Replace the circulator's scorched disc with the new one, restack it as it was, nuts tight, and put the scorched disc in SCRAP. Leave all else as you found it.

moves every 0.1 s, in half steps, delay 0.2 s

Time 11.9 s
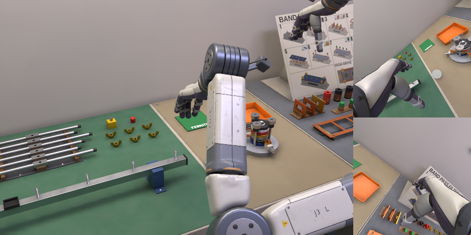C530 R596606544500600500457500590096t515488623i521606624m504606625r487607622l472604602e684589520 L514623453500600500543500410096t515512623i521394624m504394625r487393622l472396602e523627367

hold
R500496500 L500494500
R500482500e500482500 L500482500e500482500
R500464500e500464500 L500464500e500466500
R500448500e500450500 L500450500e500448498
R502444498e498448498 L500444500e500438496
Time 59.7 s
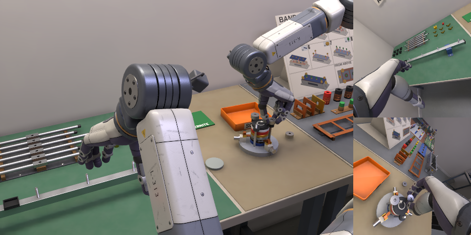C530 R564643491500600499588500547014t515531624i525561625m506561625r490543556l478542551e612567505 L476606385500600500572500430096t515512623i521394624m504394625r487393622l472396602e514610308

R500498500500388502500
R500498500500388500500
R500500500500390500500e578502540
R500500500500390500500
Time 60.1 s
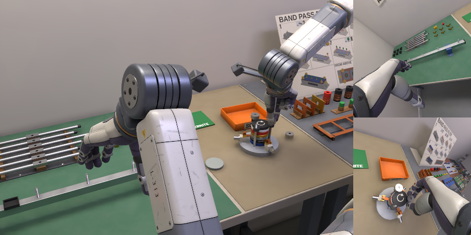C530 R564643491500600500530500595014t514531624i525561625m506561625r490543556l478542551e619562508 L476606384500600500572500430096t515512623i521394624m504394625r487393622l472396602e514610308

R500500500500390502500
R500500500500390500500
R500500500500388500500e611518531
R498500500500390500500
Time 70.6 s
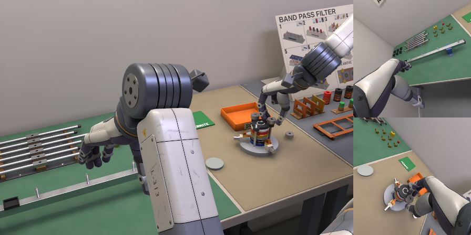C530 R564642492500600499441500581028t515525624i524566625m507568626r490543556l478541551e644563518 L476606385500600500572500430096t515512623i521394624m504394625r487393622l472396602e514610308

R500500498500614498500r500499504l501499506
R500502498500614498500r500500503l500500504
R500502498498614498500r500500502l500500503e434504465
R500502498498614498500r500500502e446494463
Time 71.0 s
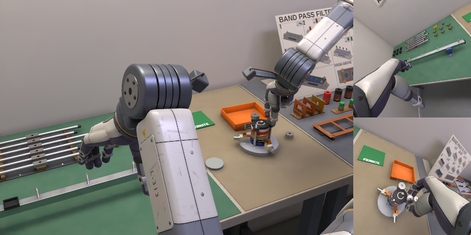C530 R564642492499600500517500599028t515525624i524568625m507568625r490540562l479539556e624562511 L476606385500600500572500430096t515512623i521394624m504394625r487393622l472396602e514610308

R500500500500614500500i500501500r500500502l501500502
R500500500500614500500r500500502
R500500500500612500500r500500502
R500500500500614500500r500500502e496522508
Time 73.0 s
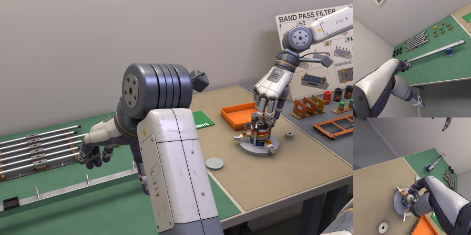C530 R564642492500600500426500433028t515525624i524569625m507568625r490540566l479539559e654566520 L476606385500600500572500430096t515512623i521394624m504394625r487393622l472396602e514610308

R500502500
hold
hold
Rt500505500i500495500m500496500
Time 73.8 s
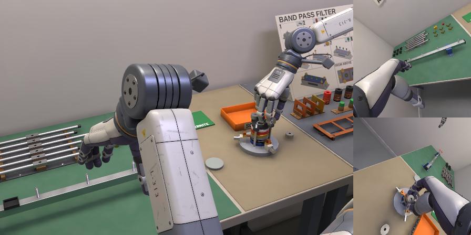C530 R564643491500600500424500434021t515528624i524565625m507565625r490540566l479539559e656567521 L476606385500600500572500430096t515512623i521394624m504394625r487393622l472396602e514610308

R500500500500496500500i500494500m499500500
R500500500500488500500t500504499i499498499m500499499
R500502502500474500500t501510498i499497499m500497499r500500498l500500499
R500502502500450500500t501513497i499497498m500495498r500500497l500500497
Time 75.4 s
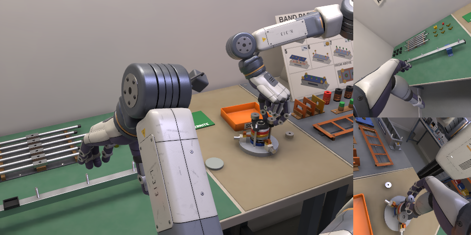C530 R564643492499600500590500456017t516530624i524561625m506562625r490541557l478541552e618578513 L476606385500600500572500430096t515512623i521394624m504394625r487393622l472396602e514610308

R502500498502386500500e489462477
R502500498502386500500
R502500498502386500500t498514496r500502499e516482503
R502500498502386500500
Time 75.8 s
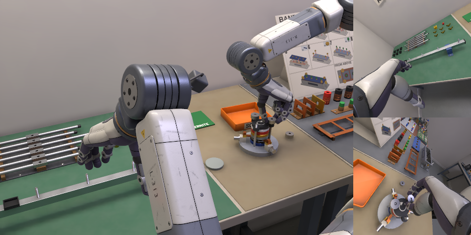C530 R564643492499600499594501533017t516530624i524561625m506562625r490541556l478542551e612569507 L475606385500600500572500430096t515512623i521394624m504394625r487393622l472396602e514610308

R502500498500386500500
R502500498500386500500
R504500500500386502500
R504500500500386502500e579482532
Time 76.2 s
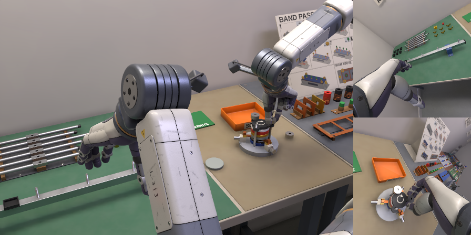C530 R563643492500600499543501590017t516530624i524561625m506562625r490543556l478542551e616565508 L475606385500600500572500430096t515512623i521394624m504394625r487393622l472396602e514610308

R504500500500384502500
R504500500500384502500
R504500500500386502500
R504500500500386502500e617518532
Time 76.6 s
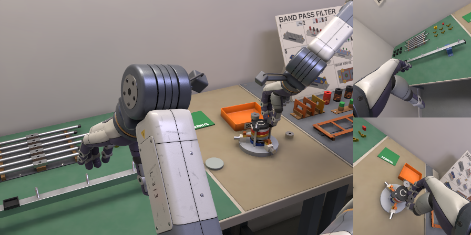C530 R563642491501600499466501594017t516530624i524561625m506562625r490543556l478542551e631563514 L476606384500600500572500430096t515512623i521394624m504394625r487393622l472396602e514610308

R504500500500386502500
R502500500500400502500
R502500502500420502500t498513496
R500498502498454502500
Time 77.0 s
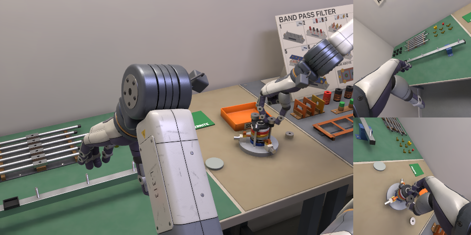C530 R564642491501600500410501544017t516530624i524562625m506563625r490543556l478542551e652566520 L476606384500600500572500430096t515512623i521394624m504394625r487393622l472396602e514610308

hold
R500500502498496502500
hold
R500500502500500502500
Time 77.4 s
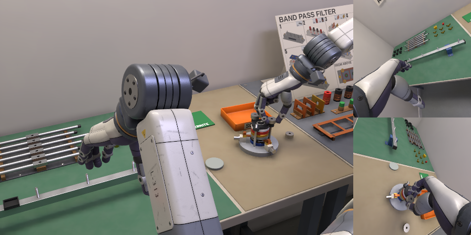C530 R564642491501600500401501517017t515530624i524561625m506563625r490543556l478542551e659568521 L476606384500600500572500430096t515512623i521394624m504394625r487393622l472396602e514610308

hold
hold
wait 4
R500498502500512500500t498509498i499496499m500496498
R500498502500526500500t499503500i500499500m500499500e488492497
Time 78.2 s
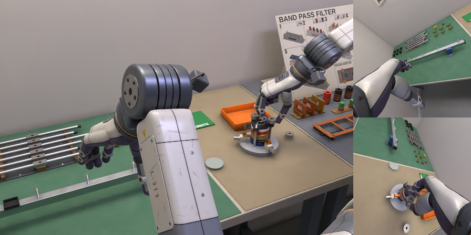C530 R564642491501600500401500517017t515530624i524561625m506563625r490543556l478542551e659568521 L476606384500600500572500430096t515512623i521394624m504394625r487393622l472396602e514610308

R500498502498550500500t500499500i500501500m500501500
R500496502498574502500t501497500i500504500m500503500e450480490
R500498500500594502500t501496500i500505500m500504500
R500498498502606500500i500503500
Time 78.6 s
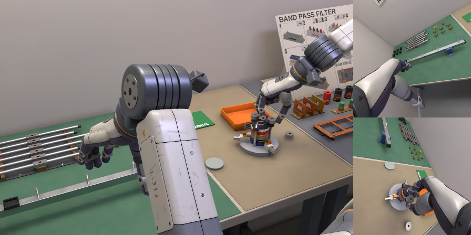C530 R564642492501600500406501534019t515529625i525562625m506564625r490543556l478542551e657567521 L476606384500600500572500430096t515512623i521394624m504394625r487393622l472396602e514610308

R500500498500612500500t500498500i500503500r500499501l500499501e388476464
R498500498500614500500m500501500r500499502
R500500500500616498500i499502500m500501500r500498506l501498505
R502500500500616498500r500499504l501499503
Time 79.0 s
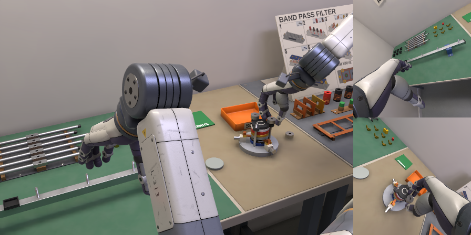C530 R564642492500600499450501587026t515526625i525567625m506567625r490543556l478542551e639563517 L476606385500600500572500430096t515512623i521394624m504394625r487393622l472396602e514610308

R500500498500614498500r500499503l501498506e422510466
R500502498500614498500r500498503e432494459
R500502498500614498500r500498503l500499504e446494463
R500500500500616500500r500499503
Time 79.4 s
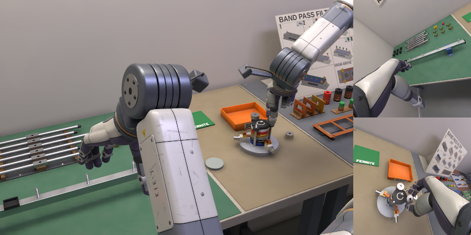C530 R564642492500600499527501596028t515526624i524568625m506568625r490541561l479540555e621563510 L476606385500600500572500430096t515512623i521394624m504394625r487393622l472396602e514610308

R500500500500614500500r500500502
R500500502500612500500
R500500502500612500500r500501501e496522508
R500500502500612500500r500501501
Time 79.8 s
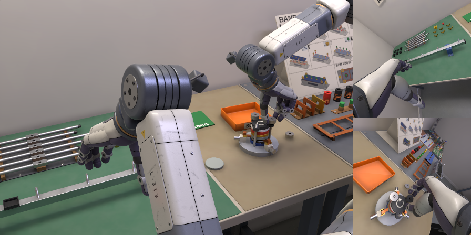C530 R564642491499600500588501548028t515525624i524569625m506568625r490539564l478539559e612565505 L476606384500600500572500430096t515512623i521394624m504394625r487393622l472396602e514610308

R502500500500614500500r500501501
R502502500500614500500
R502502502500614500500
R500500502500614500500
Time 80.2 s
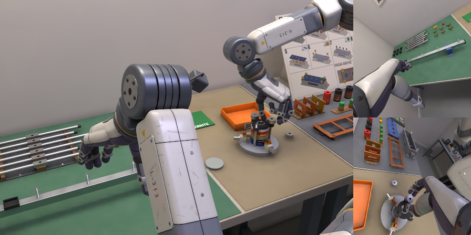C530 R564642491500600500596501471028t515525624i524569625m506568625r490540565l478539559e613569508 L476606384500600500572500430096t515512623i521394624m504394625r487393622l472396602e514610308

R500498500500614502500
R502498498500612502500
R502500500500612502500
R502500500500612502500e595476521
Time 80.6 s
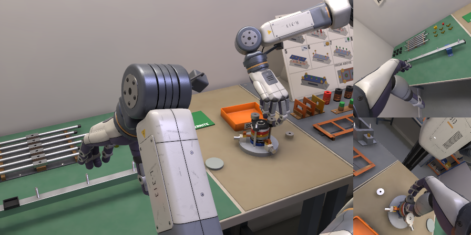C530 R563642492500600501546501411028t515525624i524569625m506568625r490540566l478539559e625571515 L476606385500600500572500430096t515512623i521394624m504394625r487393622l472396602e514610308

R502500500500614502500
R502500498500610502500e594478509
R500502498500598502500e580492508
R500502498500578502500e560498505
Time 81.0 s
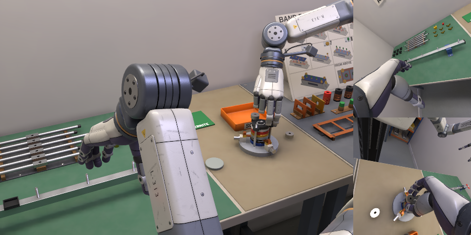C530 R564642492501600501480501402028t515525624i524569625m506568625r490540566l478539559e643567519 L476606385500600500572500430096t515512623i521394624m504394625r487393622l472396602e514610308

R500500500500546502500
hold
hold
R500502498500500500500
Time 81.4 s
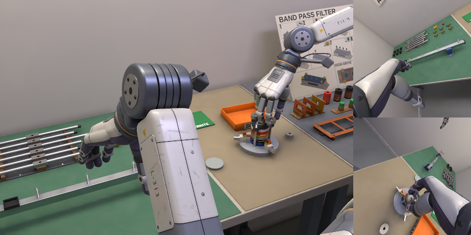C530 R564642492500600500425500434028t515525624i524569625m506568625r490540566l478539559e655565520 L476606385500600500572500430096t515512623i521394624m504394625r487393622l472396602e514610308

hold
hold
R500500500500498500500t500505500i500495500m500495500
hold
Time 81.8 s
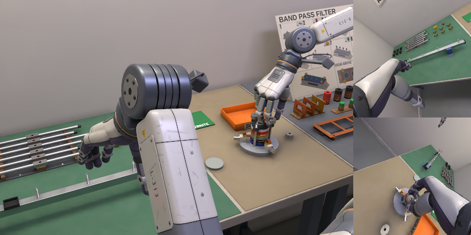C530 R564642491500600500424500435028t515525624i524569625m506568625r490540566l478539559e656565520 L476606385500600500572500430096t515512623i521394624m504394625r487393622l472396602e514610308

R500500500500498500500i500495500m500495500
R500500500500496500500t500499500i500495500m500495500
Ri500495500m500495500
R500500500500496500500t500502500i500499500m500499500
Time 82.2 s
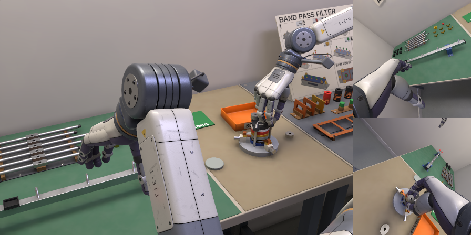C530 R564642492500600500425500434020t515528625i524564625m506564626r490540566l478539559e656565520 L476606385500600500572500430096t515512623i521394624m504394625r487393622l472396602e514610308

R500500500500488500500t500509498i499498499m500498498
R502500502500474500500t501515496i499497498m500496497r500500497l501501498
R500500502500450500500t501516495i499494498m500494497
R500500500500426500500i499493498r500500497l501501497
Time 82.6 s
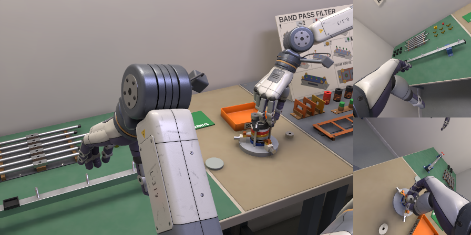C530 R564642491500600500428500431019t516528625i524562626m506562626r490540566l478539559e655566520 L476606384500600500572500430096t515512623i521394624m504394625r487393622l472396602e514610308

R500500498500408498500t500513496i499491497m500493497r500500497
R500500498500394498500r500500497l500500498
R500500498500388500500l500500498
R500500498500386500500i499493498r500500497l500500498
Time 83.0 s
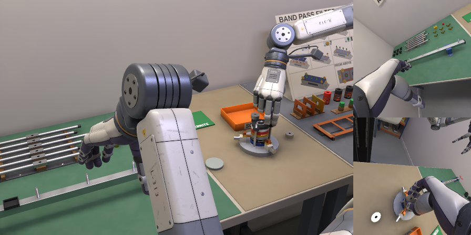C530 R564642492500600501475501403017t516531624i524563625m506562625r490540562l479540556e647574522 L476606385500600500572500430096t515512623i521394624m504394625r487393622l472396602e514610308

R500498498500386500500e407508469
R500498498500386498500m500494498r500501497l500501498
R500500498502386498500
R500500498502386500500e436484461
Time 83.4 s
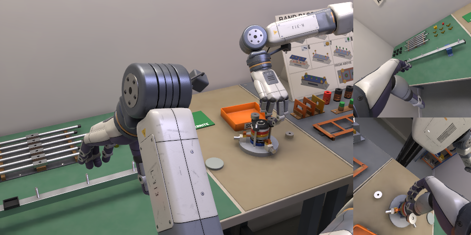C530 R564642492499600500542500409017t516530624i524562625m506561625r490540559l479540554e628578518 L476606385500600500572500430096t515512623i521394624m504394625r487393622l472396602e514610308

R502498500502386500500t499514496m500495498r499501499l500501498e448464459
R502498500502386500500e458440454
R500500500502386500500
R502500500502386500500t498514496r500501499e487460475
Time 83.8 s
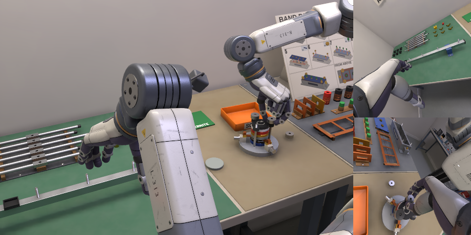C530 R564642492499600499597501475017t517530624i524562625m506561625r490541557l478541552e615575511 L476606385500600500572500430096t515512623i521394624m504394625r487393622l472396602e514610308

R502498500502386500500
R502500500502386500500
R500500500502386500500
R500498500500386502500
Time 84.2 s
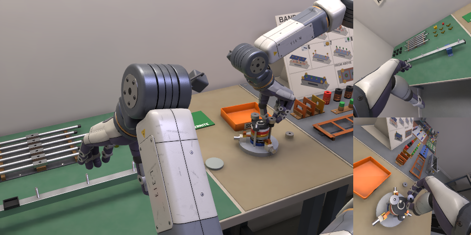C530 R564642492500600499586500551017t517530624i524562625m506561625r490542556l478542551e612567506 L476606385500600500572500430096t515512623i521394624m504394625r487393622l472396602e514610308

R502498500500386502500
R502500500500386502500
R502500500500386502500
R502500500500386502500
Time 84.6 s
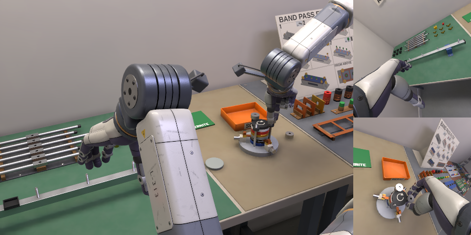C530 R564642492500600499524501597017t516530624i524562625m506562625r490542556l478542551e619563508 L476606385500600500572500430096t515512623i521394624m504394625r487393622l472396602e514610308

R502500500500386502500
R502500500500386500500e608512535
R502500500500386500500
R502500500500388502500
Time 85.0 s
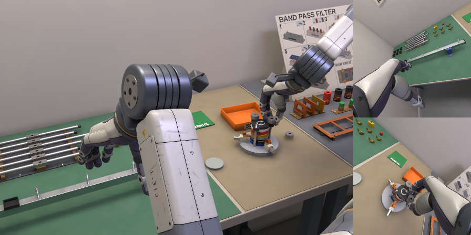C530 R564642492501600499448501586017t515530624i524562625m506562625r490542556l478542551e636563516 L476606385500600500572500430096t515512623i521394624m504394625r487393622l472396602e514610308

R502500500498402502500e583520514
R500498500498422502500
R500496500500454502500
R500494500
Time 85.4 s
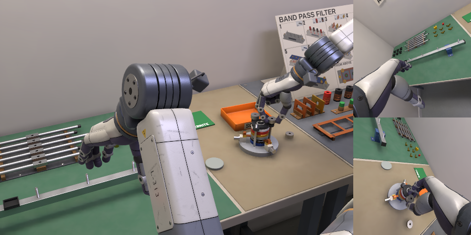C530 R564642492501600500405501530017t515531624i524562625m506562625r490542556l478542551e656567521 L476606385500600500572500430096t515512623i521394624m504394625r487393622l472396602e514610308

hold
Rt502513497i498492498r500501500
hold
R500500500498500500500
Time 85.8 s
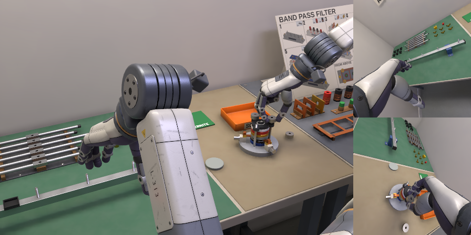C530 R564642492501600501401500517017t514530624i524562625m506562625r490542556l478542551e659567521 L476606385500600500572500430096t515512623i521394624m504394625r487393622l472396602e514610308

hold
hold
hold
R500490500
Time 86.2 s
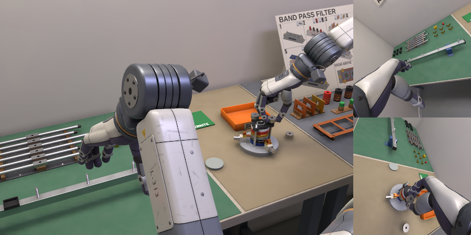C530 R564642491501600500401501517017t515530624i524562625m506562625r490543556l478542551e660567521 L476606385500600500572500430096t515512623i521394624m504394625r487393622l472396602e514610308

R500478500
R500462500
R502452498500506500500
R505450488500536500500e494480492
R509462478500570500500e464476490
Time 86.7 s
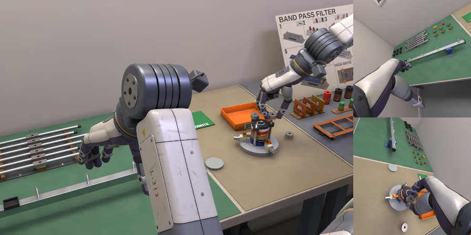C530 R564638492501600500401501517017t515530624i524562625m506562625r490543556l478542551e661566520 L476606385500600500572500430096t515512623i521394624m504394625r487393622l472396602e514610308

R511486473500594500500e427472484
R511510471502606500500
R512528469502610500500
R512534467502612500500e360478453
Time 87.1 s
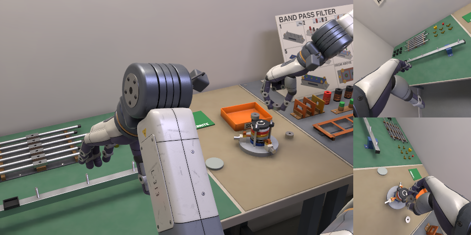C530 R566630488500600499416501554017t515530624i524562625m506562625r490543556l478542551e655561518 L476606385500600500572500430096t515512623i521394624m504394625r487393622l472396602e514610308

R514538469500614498500e366492449
R516538469500616498500e378506450
R516538467500614498500e394520455
R514538467500614498500e414536466
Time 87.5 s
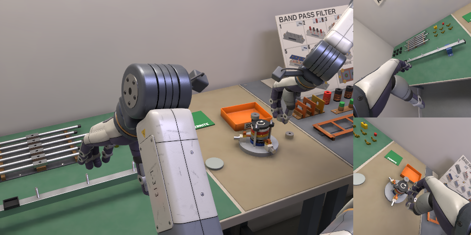C530 R568635483499600500468500595017t515530624i524562625m506562625r490543556l478542551e630557510 L476606385500600500572500430096t515512623i521394624m504394625r487393622l472396602e514610308

R514540469500614498500e433552481
R514542469500612498500
R516552469500610498500
R513560471500604500500
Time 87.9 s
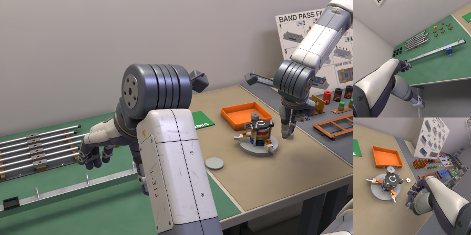C530 R571644476500600500554500584017t515530624i524562625m506562625r490543556l478542551e612563504 L476606384500600500572500430096t515512623i521394624m504394625r487393622l472396602e514610308

R511564481500576500500
R506562490500544500500
R502546496500518500500
R500530498
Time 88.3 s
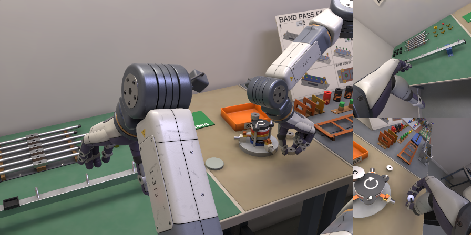C530 R573655470500600500595500531017t515530624i524562625m506562625r490543556l478542551e607574504 L476606385500600500572500430096t515512623i521394624m504394625r487393622l472396602e514610308

hold
R500504500
hold
hold
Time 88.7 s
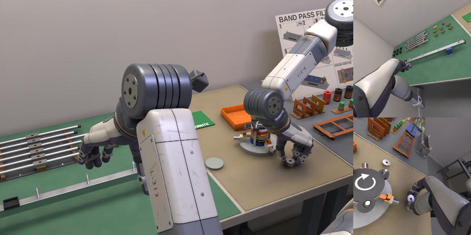C530 R574662469500600500597500523017t515530624i524562625m506562625r490543556l478542551e605579505 L476606385500600500572500430096t515512623i521394624m504394625r487393622l472396602e514610308

R500498500t501508498i499496499m500497499
Rt500501500i500499500m500499500
Rt500498500i500502500m500502500
Rt500496500i500504500m500504500
Rt500495500i500506500m500506500r500499502l500499501
Rm500505500r500498503l500498504
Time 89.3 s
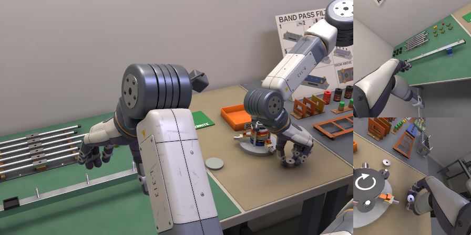C530 R574662469500600500597500523019t515529625i524563626m506563626r490543556l478542551e605579505 L476606385500600500572500430096t515512623i521394624m504394625r487393622l472396602e514610308

Rt500498500r500497505l500499503
Rm500501500r500499506l501499505
R500488500t500501500r500500504
R500466500i500499500r500500504l500500503
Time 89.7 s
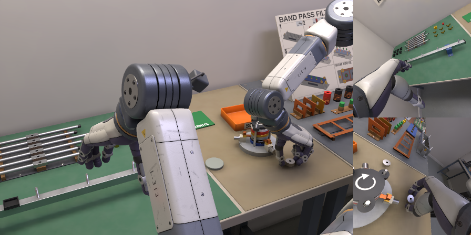C530 R574662469500600500597500523030t515524625i524569626m506569625r490541559l478540554e605579505 L476606385500600500572500430096t515512623i521394624m504394625r487393622l472396602e514610308

R500440502500504500500l500500502
R498418504500512500500r500500502l500500502e522450501
R491412514500536500500r500500502
R481422527500572500500r500500501
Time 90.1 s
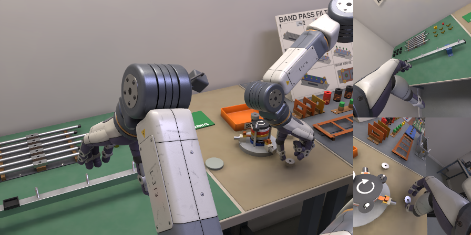C530 R574656469500600500597500523029t515525625i524569626m506569625r490540564l478540557e607575505 L476606385500600500572500430096t515512623i521394624m504394625r487393622l472396602e514610308

R474442539500598500500
R470460543498610500500l501499501
R470472543500610500500e547496526
R470476543500610500500e551494527
